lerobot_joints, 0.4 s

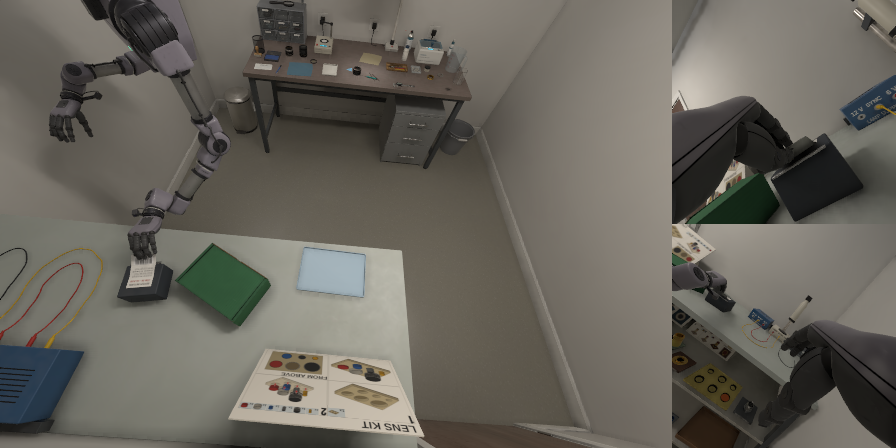R joints -20 24 125 69 -50 -49, 392 -187 174, 32 39 -87, 55 67 50, 92, tips 15 -7 124, 25 100 126, 5 100 125, -16 100 122, -39 98 105. L joints -9 9 69 -104 -56 128, 443 439 101, 49 65 -58, -35 -46 -81, 0, tips 15 -42 123, 21 -53 125, 5 -53 125, -11 -49 121, -29 -50 110. Torso joints 739. Base. Camera 233 1111 938, -40 -33 -86, -72 69 7
{"right_j1.pos": -19.6, "right_j2.pos": 24.2, "right_j3.pos": 124.8, "right_j4.pos": 68.9, "right_j5.pos": -50.4, "right_j6.pos": -49.3, "right_grip.pos": 96, "right_thumb_x.pos": 15.2, "right_thumb_y.pos": -7.0, "right_thumb_z.pos": 124.2, "right_index_x.pos": 25.3, "right_index_y.pos": 99.6, "right_index_z.pos": 125.5, "right_middle_x.pos": 5.0, "right_middle_y.pos": 100.5, "right_middle_z.pos": 125.4, "right_ring_x.pos": -15.6, "right_ring_y.pos": 100.4, "right_ring_z.pos": 121.8, "right_little_x.pos": -38.9, "right_little_y.pos": 98.1, "right_little_z.pos": 105.2, "left_j1.pos": -9.0, "left_j2.pos": 8.8, "left_j3.pos": 68.8, "left_j4.pos": -104.4, "left_j5.pos": -56.3, "left_j6.pos": 127.8, "left_grip.pos": 0, "left_thumb_x.pos": 15.0, "left_thumb_y.pos": -41.6, "left_thumb_z.pos": 123.4, "left_index_x.pos": 21.0, "left_index_y.pos": -53.2, "left_index_z.pos": 125.2, "left_middle_x.pos": 5.0, "left_middle_y.pos": -53.2, "left_middle_z.pos": 125.1, "left_ring_x.pos": -11.0, "left_ring_y.pos": -49.2, "left_ring_z.pos": 120.7, "left_little_x.pos": -28.7, "left_little_y.pos": -50.1, "left_little_z.pos": 109.7, "t1.pos": 738.9, "forward.pos": 0.0, "left.pos": 0.0, "turn_left.pos": 0.0}

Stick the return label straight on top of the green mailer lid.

{"right_j1.pos": -19.6, "right_j2.pos": 24.1, "right_j3.pos": 124.8, "right_j4.pos": 68.9, "right_j5.pos": -50.4, "right_j6.pos": -49.3, "right_grip.pos": 96, "right_thumb_x.pos": 15.1, "right_thumb_y.pos": -6.9, "right_thumb_z.pos": 124.3, "right_index_x.pos": 25.5, "right_index_y.pos": 100.1, "right_index_z.pos": 125.7, "right_middle_x.pos": 5.0, "right_middle_y.pos": 100.7, "right_middle_z.pos": 125.4, "right_ring_x.pos": -15.8, "right_ring_y.pos": 100.2, "right_ring_z.pos": 121.9, "right_little_x.pos": -39.4, "right_little_y.pos": 98.7, "right_little_z.pos": 105.0, "left_j1.pos": -11.6, "left_j2.pos": 9.8, "left_j3.pos": 80.7, "left_j4.pos": -97.0, "left_j5.pos": -54.7, "left_j6.pos": 116.7, "left_grip.pos": 0, "left_thumb_x.pos": 16.1, "left_thumb_y.pos": -49.1, "left_thumb_z.pos": 121.3, "left_index_x.pos": 21.1, "left_index_y.pos": -48.4, "left_index_z.pos": 123.5, "left_middle_x.pos": 5.0, "left_middle_y.pos": -50.7, "left_middle_z.pos": 123.8, "left_ring_x.pos": -11.0, "left_ring_y.pos": -49.1, "left_ring_z.pos": 121.1, "left_little_x.pos": -28.9, "left_little_y.pos": -50.9, "left_little_z.pos": 109.7, "t1.pos": 739.0, "forward.pos": -0.1, "left.pos": 0.1, "turn_left.pos": 0.0}
